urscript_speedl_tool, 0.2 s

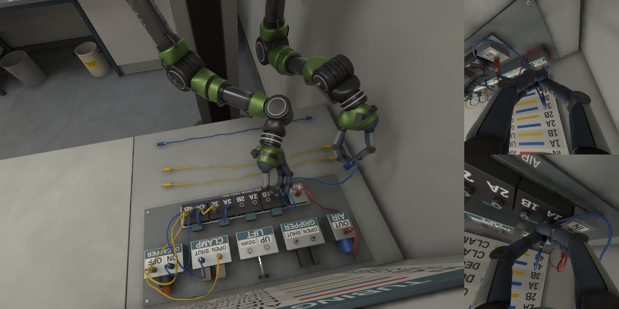R 107 627 216, 24 74 -63, 75 27 60, 0, tips 0 -7 142, 12 1 143, -12 18 147. L 295 543 271, -2 72 -70, 92 -26 -30, 0, tips 0 4 142, 12 1 143, -12 -13 147. Base. Camera 707, -4 87 48, 100 5 0

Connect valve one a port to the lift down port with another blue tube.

speedl(in_tool([-0.036, -0.020, -0.023, -0.21, 0.55, -0.02]), a=5) # right
rq_move(230) # right
set_thumb([0.000, -0.013, 0.003]) # right
set_index([0.000, 0.017, 0.002]) # right
set_middle([0.000, -0.028, 0.000]) # right
speedl(in_tool([0.000, 0.000, 0.000, 0.00, 0.00, 0.00]), a=5) # left
rq_move(255) # left
set_thumb([0.000, 0.000, 0.000]) # left
set_index([0.000, 0.000, 0.000]) # left
set_middle([0.000, 0.000, 0.000]) # left
set_base([0.000, 0.000, 0.00])
